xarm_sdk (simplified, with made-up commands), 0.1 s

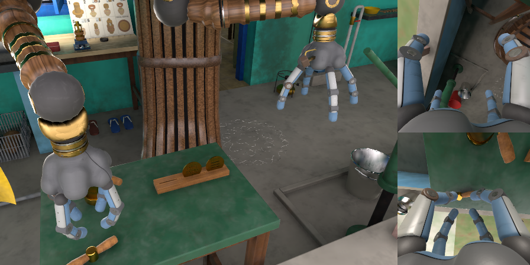R 802 -179 104, -1 0 -100, 31 95 0, 47, tips 0 -34 179, 35 0 179, 0 33 179, -34 0 179. L 446 418 184, 13 6 -99, 1 -100 -6, 195, tips 0 110 179, 110 0 179, 0 -110 179, -110 0 179. Base. Camera 1266 27 609, -84 4 -54, 4 100 1
right.set_servo_cartesian([802.3, -179.4, 103.6, -180.0, -0.6, 161.8])
right.set_gripper_position(207)
right.move_thumb(0.0, -33.9, 179.0)
right.move_index(34.9, 0.1, 178.9)
right.move_middle(0.4, 33.2, 179.4)
right.move_ring(-33.6, -0.3, 178.9)
left.set_servo_cartesian([446.4, 418.3, 184.2, -176.4, -7.2, -0.1])
left.set_gripper_position(850)
left.move_thumb(0.0, 109.7, 178.9)
left.move_index(109.8, 0.0, 178.8)
left.move_middle(0.0, -109.8, 178.8)
left.move_ring(-109.8, 0.0, 178.8)
base.move(0.0, 0.0, 0.0)

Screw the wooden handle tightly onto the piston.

right.set_servo_cartesian([834.3, -171.7, 90.1, -180.2, -0.2, 169.3])
right.set_gripper_position(206)
right.move_index(34.2, 0.1, 178.9)
right.move_middle(0.4, 33.4, 179.3)
right.move_ring(-33.9, -0.3, 179.0)
left.set_servo_cartesian([446.5, 418.6, 184.0, -176.4, -7.2, -0.1])
base.move(0.1, 0.0, 0.0)
